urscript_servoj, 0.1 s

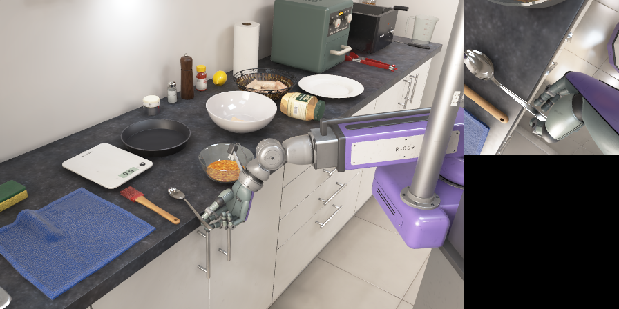R joints -87 83 35 15 -48 135, 32 672 909, -45 84 -30, 34 -15 -93, 20, tips 15 31 122, 24 65 123, 6 65 123, -9 31 78, -18 33 70. Torso joints 631. Camera -855 725 1606, 86 -11 -50, -11 -99 2
servoj([-1.5235, 1.4528, 0.035, 0.2557, -0.8447, 2.3509])
rq_move(201)
set_thumb([0.015, 0.031, 0.122])
set_index([0.024, 0.065, 0.123])
set_middle([0.006, 0.065, 0.123])
set_ring([-0.009, 0.031, 0.078])
set_little([-0.018, 0.033, 0.070])
set_torso([0.631])

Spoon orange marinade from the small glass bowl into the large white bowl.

servoj([-1.5271, 1.4519, 0.038, 0.2538, -0.8431, 2.3552])
rq_move(200)
set_thumb([0.015, 0.030, 0.122])
set_index([0.024, 0.066, 0.123])
